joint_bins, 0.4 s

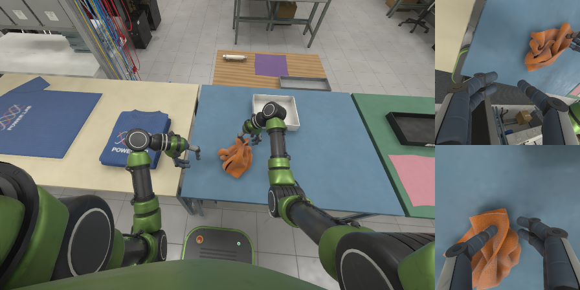R joints -5 22 83 40 -99 103, 598 -110 849, 0 -1 -100, 0 -100 1, 32, tips 0 -25 145, 12 24 147, -12 24 146. L joints 14 -6 130 65 -102 135, 407 140 962, -1 -42 -91, 42 -82 38, 33, tips 0 26 146, 12 -25 146, -12 -25 146. Torso joints 610. Base. Camera 102 7 1601, 52 5 -85, 9 -100 0

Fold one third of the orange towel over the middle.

126 129 127 128 129 129 40 128 133 128 128 122 128 128 122 128 128 128 128 128 128 128 67 128 128 128 128 128 128 128 128 128 128 128 128 128
